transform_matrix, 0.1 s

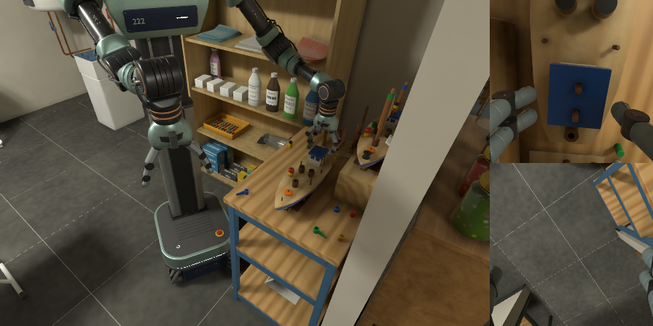R 615 -88 353, 0 0 -100, 0 100 0, 126, tips 0 -75 146, 12 74 147, -12 74 147. L 421 487 147, 2 1 -100, -84 -54 -2, 70, tips 0 46 145, 12 -40 147, -12 -40 147. Base. Camera 1148 -138 785, -73 30 -62, 38 92 0
right matrix: -1.000 0.000 -0.003 0.615 0.000 1.000 -0.001 -0.088 0.003 -0.001 -1.000 0.353; gripper: 0.126; thumb: 0.000 -0.075 0.146; index: 0.012 0.074 0.147; middle: -0.012 0.074 0.147
left matrix: 0.536 -0.844 0.020 0.421 -0.844 -0.536 0.008 0.487 0.004 -0.021 -1.000 0.147; gripper: 0.070; thumb: 0.000 0.046 0.145; index: 0.012 -0.040 0.147; middle: -0.012 -0.040 0.147
base: 0.000 0.000 0.000

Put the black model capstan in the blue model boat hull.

right matrix: -1.000 0.000 -0.002 0.615 0.000 1.000 -0.002 -0.088 0.002 -0.002 -1.000 0.353
left matrix: 0.535 -0.845 0.013 0.389 -0.845 -0.535 0.012 0.507 -0.003 -0.018 -1.000 0.153; gripper: 0.067; thumb: 0.000 0.042 0.145; index: 0.012 -0.041 0.147; middle: -0.012 -0.041 0.147
